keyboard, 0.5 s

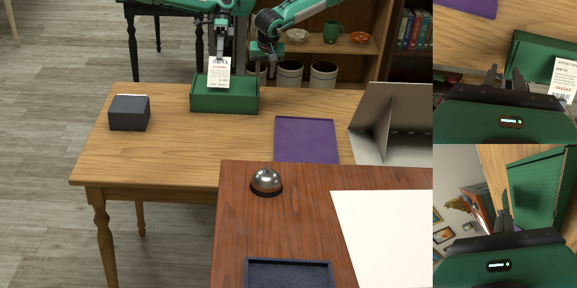R 14 785 1612, -6 57 -82, 5 82 57, 0. L 167 813 1547, 1 97 25, -100 -1 6, 35. Base. Camera 954, 0 58 81, 100 0 0

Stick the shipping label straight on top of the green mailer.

R> d2 f52 w20 L> a51 f9 w1
